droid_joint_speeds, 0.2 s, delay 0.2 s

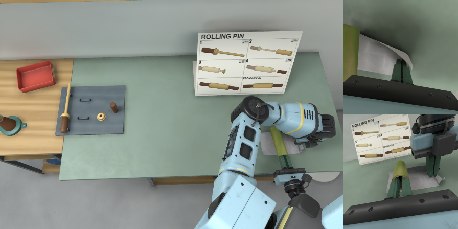R joints 59 10 -101 96 -42 -51 -86, 399 160 56, 71 68 -19, 69 -72 1, 8. L joints 86 24 -97 79 76 -73 -78, 507 124 13, 1 -1 -100, 69 -73 1, 2. Torso joints 490. Base. Camera -76 362 1097, 29 23 -93, 63 -78 0

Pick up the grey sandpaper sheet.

[0.00, 0.00, 0.00, 0.00, 0.00, 0.00, 0.00, 0.80, 0.00, 0.00, 0.00, 0.00, 0.00, 0.00, 0.00, 0.93, 0.000, 0.000, 0.000, 0.00]
